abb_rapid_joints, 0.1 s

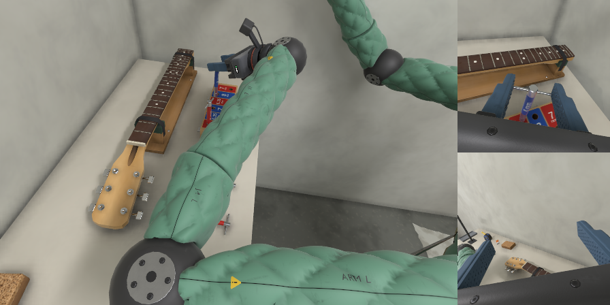R joints 76 2 -32 77 -85 62 -28, 879 210 459, 6 100 -7, 100 -6 -1, 110. L joints 82 54 -77 121 24 -85 -101, 842 276 168, 88 24 -41, 26 -96 0, 49. Torso joints 482. Camera 323 673 527, 50 -45 -74, -61 -79 8
T_ROB_R: MoveAbsJ [75.5,2.3,-31.5,77.5,-85.2,61.8,-27.6], vmax, fine, tool0;
T_ROB_R: g_MoveTo 110.0;
T_ROB_L: MoveAbsJ [82.2,54.3,-77.1,120.9,24.1,-85.4,-100.6], vmax, fine, tool0;
T_ROB_L: g_MoveTo 49.3;
Set_torso [481.8];

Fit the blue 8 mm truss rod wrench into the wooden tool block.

T_ROB_L: MoveAbsJ [82.2,53.7,-77.2,120.4,24.0,-85.4,-100.7], vmax, fine, tool0;
T_ROB_L: g_MoveTo 39.7;
